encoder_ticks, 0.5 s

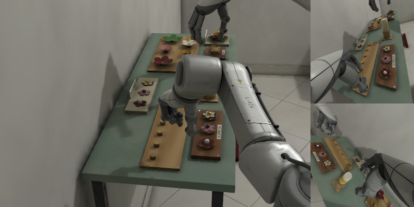R joints 62 80 -28 121 -92 83 -147, 495 -237 193, 0 0 -100, 92 39 0, 53, tips 13 16 134, 25 86 135, 6 85 136, -11 86 131. L joints 67 67 -54 130 83 -61 29, 552 117 93, -9 -7 -99, -62 79 0, 10, tips 17 -32 122, 18 -70 124, 6 -47 80, -11 -43 71. Torso joints 524. Camera 488 929 645, 14 -85 -51, -99 -13 -5
2749,2960,1734,3422,1000,2988,378,53,13,16,134,25,86,135,6,85,136,-11,86,131,2815,2805,1433,3522,2993,1357,2380,10,17,-32,122,18,-70,124,6,-47,80,-11,-43,71,524

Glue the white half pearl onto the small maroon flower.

2749,2960,1735,3423,1001,2988,378,53,12,15,134,25,86,135,6,86,135,-11,86,131,2845,2813,1463,3359,3122,1325,2201,10,17,-32,122,18,-69,124,6,-47,80,-11,-44,71,524
